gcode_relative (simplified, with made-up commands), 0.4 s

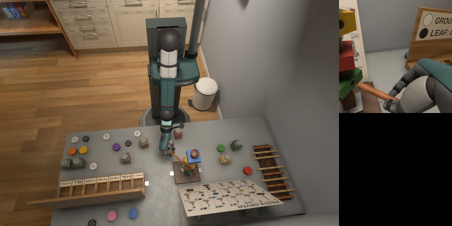R 579 -35 132, 35 41 -84, 71 -70 -4, 1, tips 16 35 124, 16 56 125, 7 45 63. Base. Camera 895 -116 1115, -50 9 -86, 12 99 3

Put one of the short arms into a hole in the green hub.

G91 G1 X3.6 Y4.5 Z1.1 A-0.8 B-0.7 C1.1 S0.0
